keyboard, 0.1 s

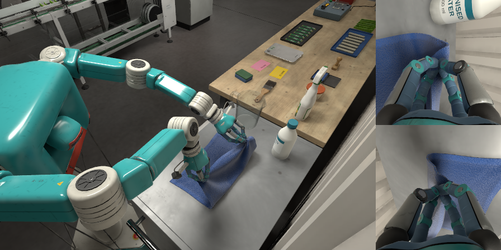R 27 689 394, 27 94 -20, -11 24 96, 1, tips 0 -3 124, 6 0 120, 0 12 123, -5 0 127. L 187 699 568, 74 60 -29, 67 -69 27, 3, tips 0 7 124, 8 0 124, 0 -9 123, -8 0 125. Camera 1773, -2 73 68, 100 3 0

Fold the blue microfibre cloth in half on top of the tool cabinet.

R> a9 f7 w8 e1 x1 L> a12 f4 w10 i1 e1 j3 x3
